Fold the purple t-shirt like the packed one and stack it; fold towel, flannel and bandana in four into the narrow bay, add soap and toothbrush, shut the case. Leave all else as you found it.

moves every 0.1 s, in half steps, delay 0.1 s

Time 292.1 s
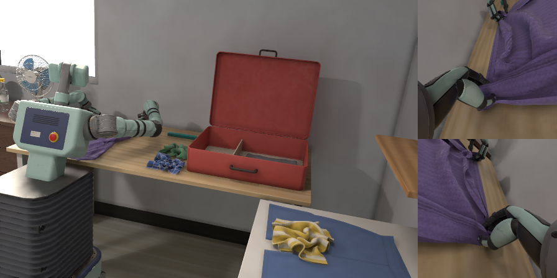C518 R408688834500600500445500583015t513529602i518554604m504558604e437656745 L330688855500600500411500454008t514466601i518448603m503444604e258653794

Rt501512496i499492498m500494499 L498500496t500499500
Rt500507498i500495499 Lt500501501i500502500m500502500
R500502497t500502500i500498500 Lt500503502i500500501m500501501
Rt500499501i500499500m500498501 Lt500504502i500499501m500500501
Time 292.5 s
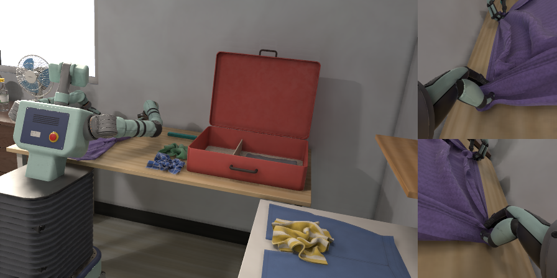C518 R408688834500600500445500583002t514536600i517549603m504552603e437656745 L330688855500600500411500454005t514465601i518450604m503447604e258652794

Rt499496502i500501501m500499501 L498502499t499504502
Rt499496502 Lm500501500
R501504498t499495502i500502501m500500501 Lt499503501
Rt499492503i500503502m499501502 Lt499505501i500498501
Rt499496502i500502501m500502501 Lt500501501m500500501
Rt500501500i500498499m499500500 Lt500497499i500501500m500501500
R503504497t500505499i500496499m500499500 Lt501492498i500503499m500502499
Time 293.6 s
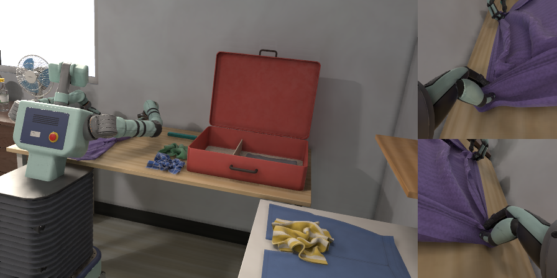C518 R408688834500600500445500583002t514535602i517548604m503551604e437656745 L330688855500600500411500454003t513465603i518451604m503449604e258652794

Rt502521489
Ri499485493m501493497
Rt503521489 Lt503479489i499515493m500507497
Ri501484493 Li499516493
Rm500493497
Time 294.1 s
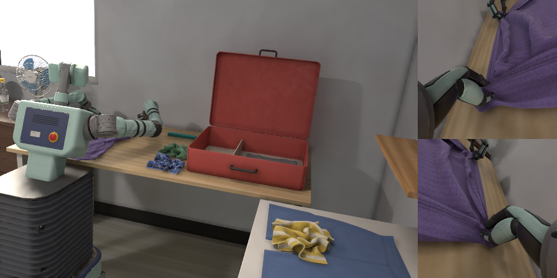C518 R408688834500600500445500583000t513537602i516548604m504549604e437656745 L330688855500600500411500454000t513464602i517451604m504451604e258652794

Lt503478489
hold
Lm500507497
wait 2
R502488491 L495488493
R506474484500502500500 L488474490500498500500
R507464482 L483464486t503478488i499517493m500507497
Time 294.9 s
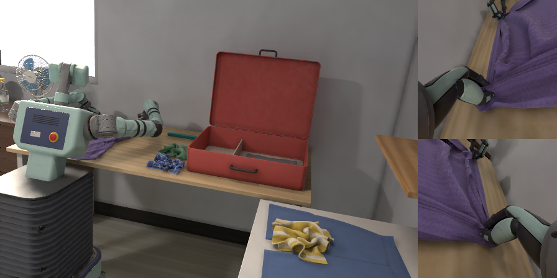C518 R409687833500600500445500584000t514537602i517548604m503548604e438656744 L329687854500600500411500454000t513463602i517451604m504452604e257652793

R505460481500502500500 L483460483500498500500
R504462480500502500500 L484460484
R505466481500502500500 L485464487500498500500i503518492
R507466482498504499500 L486466489500496500500
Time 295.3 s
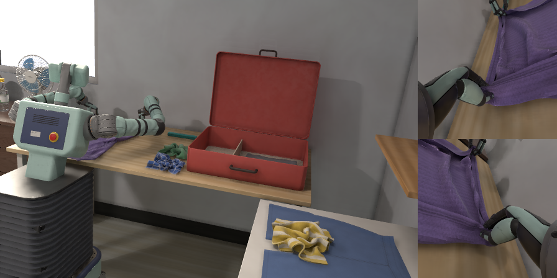C518 R410679829500600500447500585000t514537602i517548604m503549604e442653742 L326679851500600500412500453000t511463602i514451605m502454603e252648793

R506464484 L486464489
R507462482500502500500 L486464486m501506497
R505464481m500492497 L486464486498498499500
R505464481500502500500 L485464487
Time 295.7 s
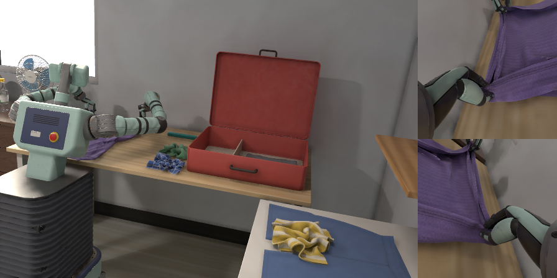C518 R411672826500600500448500586000t514537602i517548604m503549604e444649739 L323672849500600500413500451000t512463602i515451605m503453603e248644792

R507464482i500483493 L485464487499498502500
R507464479t503522489 L486464483
R505464475 L483464480
R503462474t504522488i502483492 L484462479
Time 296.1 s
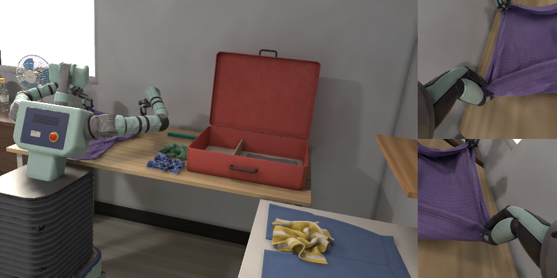C518 R413664822501600500449500586000t512537602i514548605m503548604e447645737 L320664846500600500414500450000t512463602i515451605m503453603e245640790

R503462474t504523488m501492497 L484462479
R505462473 L483462480
R503462474 L484462479
R503462474m501491496 L484462479
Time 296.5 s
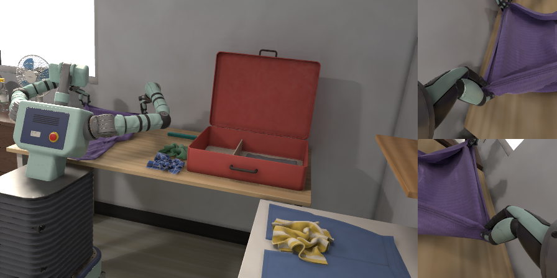C518 R414656816501600500449500586000t512537603i514548605m503548605e450640734 L316656842500600500414500450000t512463602i515451605m503453603e241636789

R505462473i503482492 L484462479
R506462474 L483462480
R506460474i503482492 L484462479500500500500
R505462473 L481462479
